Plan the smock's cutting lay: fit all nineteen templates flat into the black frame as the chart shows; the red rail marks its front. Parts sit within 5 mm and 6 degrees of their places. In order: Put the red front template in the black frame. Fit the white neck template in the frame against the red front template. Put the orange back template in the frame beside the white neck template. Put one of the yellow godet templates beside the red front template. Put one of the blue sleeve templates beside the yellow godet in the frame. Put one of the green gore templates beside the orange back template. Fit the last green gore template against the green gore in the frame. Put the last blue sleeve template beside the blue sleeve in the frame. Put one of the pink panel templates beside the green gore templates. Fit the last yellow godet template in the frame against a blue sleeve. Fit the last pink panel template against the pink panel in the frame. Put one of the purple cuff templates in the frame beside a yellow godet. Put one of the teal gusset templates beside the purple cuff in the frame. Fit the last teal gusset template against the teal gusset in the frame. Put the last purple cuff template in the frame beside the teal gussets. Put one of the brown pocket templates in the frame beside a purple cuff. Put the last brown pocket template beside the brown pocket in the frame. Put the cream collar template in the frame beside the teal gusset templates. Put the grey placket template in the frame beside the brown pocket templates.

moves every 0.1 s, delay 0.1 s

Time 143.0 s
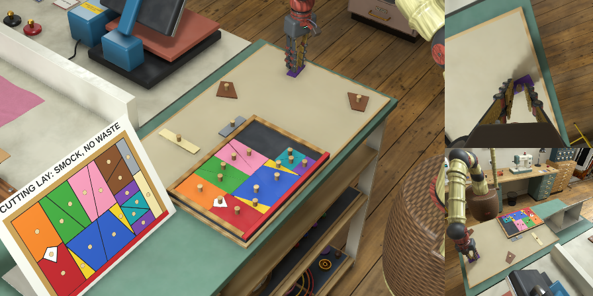C544 R555826691499600500584500555025e601707609

hold
hold
hold
hold
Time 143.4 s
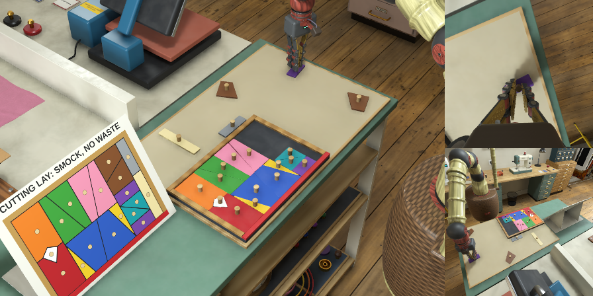C544 R555826691499600501584500555013e601707609

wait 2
R501498499
hold
R501497499
hold
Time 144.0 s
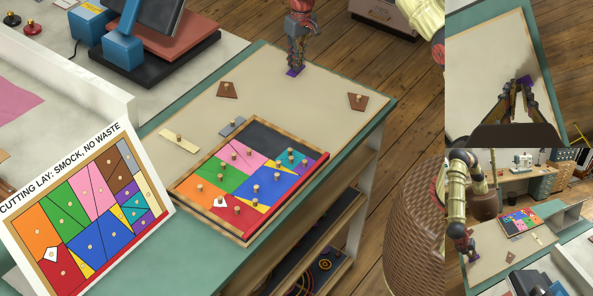C544 R555826691499600500584500555012e601707609

hold
hold
R500485499
R500472496
R497462485
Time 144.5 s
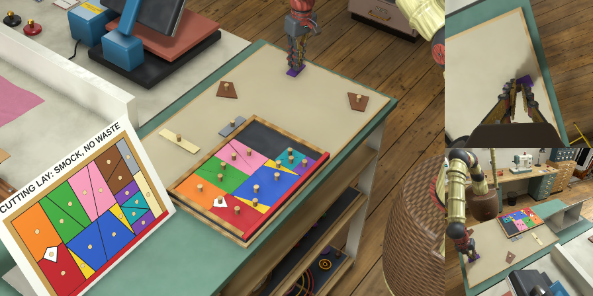C544 R555824691499600500584500555012e602706609

R495466469
R492476456500501499500
R490487449
R488496445499501500500
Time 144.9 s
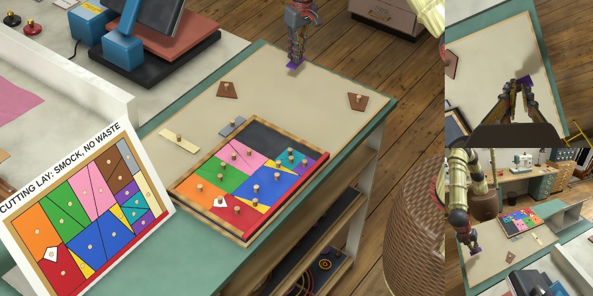C544 R553811680499600501584500554012e603694600

R488498445499501500500
R490499445499502500500
R490498445
R490498444499501500500
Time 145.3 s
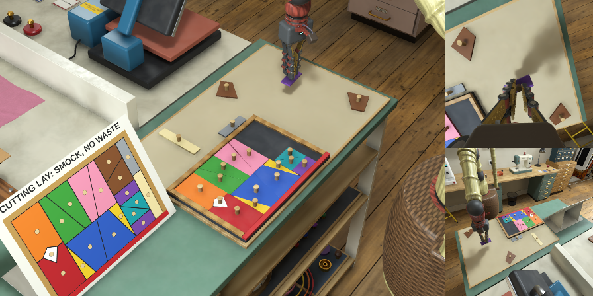C544 R547811658499600502585500552012e602686587

R490498445499501500500
R490499445499502500500
R490498446
R490498446499501500500
